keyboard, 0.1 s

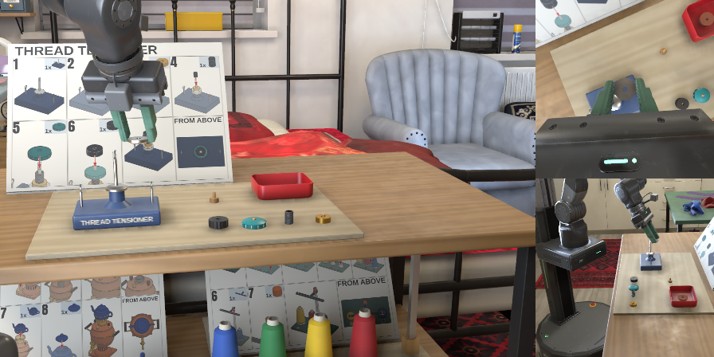R -202 183 1020, 6 86 51, 99 0 -12, 32. Camera 328, 0 24 97, 100 0 0

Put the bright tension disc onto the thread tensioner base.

> a9 r2 s6 q1 x32
